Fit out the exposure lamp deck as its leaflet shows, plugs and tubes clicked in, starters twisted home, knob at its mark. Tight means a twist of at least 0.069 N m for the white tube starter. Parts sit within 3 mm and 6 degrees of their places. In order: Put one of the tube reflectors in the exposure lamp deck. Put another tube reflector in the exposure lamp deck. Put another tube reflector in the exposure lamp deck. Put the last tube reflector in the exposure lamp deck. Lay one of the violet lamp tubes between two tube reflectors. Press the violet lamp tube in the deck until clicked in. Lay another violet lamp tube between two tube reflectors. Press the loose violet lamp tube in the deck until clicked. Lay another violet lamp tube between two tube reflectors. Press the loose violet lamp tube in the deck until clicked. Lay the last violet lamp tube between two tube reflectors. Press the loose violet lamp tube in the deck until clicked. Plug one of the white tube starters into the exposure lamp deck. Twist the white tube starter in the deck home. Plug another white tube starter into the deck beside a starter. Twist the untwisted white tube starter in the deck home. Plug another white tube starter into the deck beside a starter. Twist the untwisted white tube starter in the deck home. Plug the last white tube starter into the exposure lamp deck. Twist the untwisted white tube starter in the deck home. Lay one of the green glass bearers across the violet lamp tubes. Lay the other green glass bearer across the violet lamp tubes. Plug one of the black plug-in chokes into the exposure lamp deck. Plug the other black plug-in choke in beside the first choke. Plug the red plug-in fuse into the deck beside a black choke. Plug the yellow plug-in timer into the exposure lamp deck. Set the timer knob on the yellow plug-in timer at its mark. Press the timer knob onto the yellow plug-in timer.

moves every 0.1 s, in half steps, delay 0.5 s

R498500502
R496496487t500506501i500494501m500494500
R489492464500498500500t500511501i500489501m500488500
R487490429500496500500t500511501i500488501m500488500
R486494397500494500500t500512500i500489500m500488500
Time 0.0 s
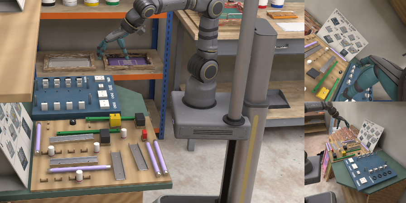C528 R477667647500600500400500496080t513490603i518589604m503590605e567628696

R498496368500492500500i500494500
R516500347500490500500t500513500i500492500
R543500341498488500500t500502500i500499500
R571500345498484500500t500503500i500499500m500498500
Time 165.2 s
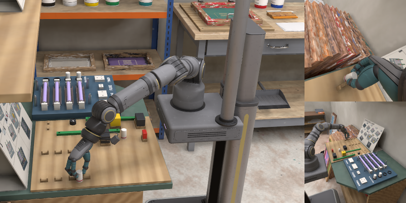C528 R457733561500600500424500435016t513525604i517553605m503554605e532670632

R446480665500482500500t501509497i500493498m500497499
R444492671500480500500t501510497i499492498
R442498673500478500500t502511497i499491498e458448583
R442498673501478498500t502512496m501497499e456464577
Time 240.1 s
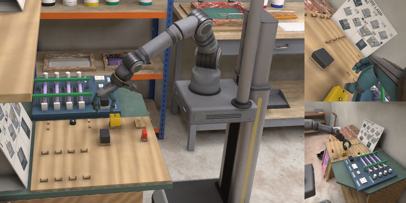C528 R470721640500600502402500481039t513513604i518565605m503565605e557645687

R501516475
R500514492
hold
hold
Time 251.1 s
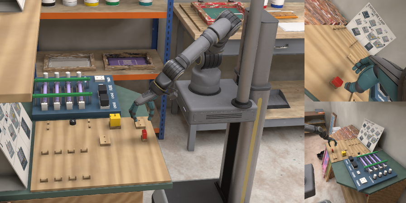C528 R508721629500600501401500483038t513514604i518565605m503565605e585643687

hold
hold
hold
R497514501t500505500i500495500m500495500
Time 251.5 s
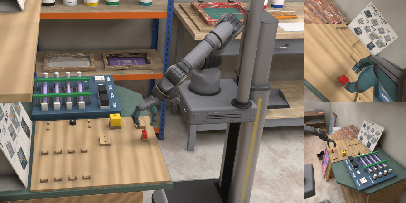C528 R509724628500600500401500483038t513514604i518565605m503565605e586645685

R497530501500498500500
R497542503i500495500m500495500
R497544503t500504500m500499500
R499538502t501518495i500488497m501494498
R499530502t500502500i500498500m500499500
R499518502t501514496i500490497m500494498
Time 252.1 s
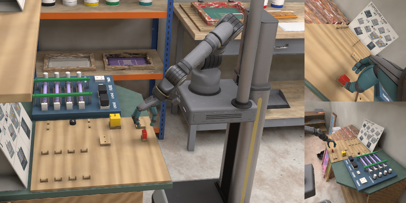C528 R509725628500600500401500483034t513516604i518563605m503563605e586645685

Rt499492502i500505501m500502501
Rm500502501
Rt499490502i500507502
R497500501t500496501i500503501
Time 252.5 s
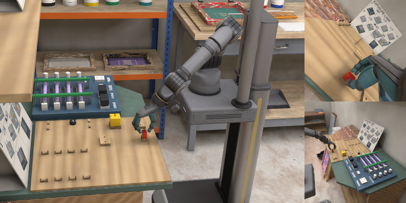C528 R509732628500600500402500482016t513527603i518554604m504557604e585647682

Rt500499500
Rt500507500i500493500m500495500
R497500501
Rt500506500i500493500m500495500
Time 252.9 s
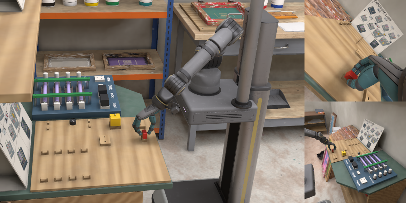C528 R509734628500600500402500482025t512520604i518558605m503558605e585648681

Rt500505500i500493500m500495500
R500500500t500505500m500495500
Rt500500499i500498499m500495500
R499490502t501505498i499495498m500499499
R499468502t501510497i499493497m500499498
